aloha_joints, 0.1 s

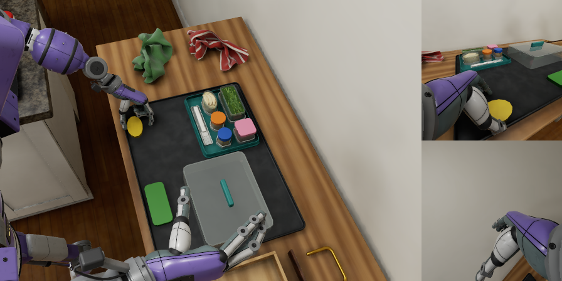R joints 68 68 -6 139 -128 67 -53, 459 -208 1378, 65 75 -13, 76 -64 7, 96, tips 15 -12 123, 21 106 124, 4 106 125, -13 107 122. L joints 32 86 -49 103 129 -20 -21, 392 324 879, -8 -52 -85, -99 12 2, 47, tips 19 -2 124, 15 -84 125, 7 -44 75, -10 -40 66. Torso joints 479. Base. Camera 361 -395 1897, 20 49 -85, 95 -32 4
[0.561, 1.494, -0.851, 1.798, 2.247, -0.347, -0.365, 0.49, 0.019, -0.002, 0.124, 0.015, -0.084, 0.125, 0.007, -0.044, 0.075, -0.010, -0.040, 0.066, 1.180, 1.194, -0.099, 2.428, -2.237, 1.174, -0.927, 1.00, 0.015, -0.012, 0.123, 0.021, 0.106, 0.124, 0.004, 0.106, 0.125, -0.013, 0.107, 0.122, 0.479, 0.000, 0.000, 0.000]

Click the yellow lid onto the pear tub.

[0.557, 1.482, -0.850, 1.794, 2.251, -0.327, -0.381, 0.31, 0.015, -0.018, 0.124, 0.015, -0.082, 0.125, 0.007, -0.044, 0.074, -0.010, -0.040, 0.065, 1.186, 1.191, -0.105, 2.424, -2.239, 1.175, -0.929, 1.00, 0.015, -0.012, 0.123, 0.021, 0.106, 0.124, 0.004, 0.106, 0.125, -0.013, 0.107, 0.122, 0.478, 0.000, 0.000, 0.000]
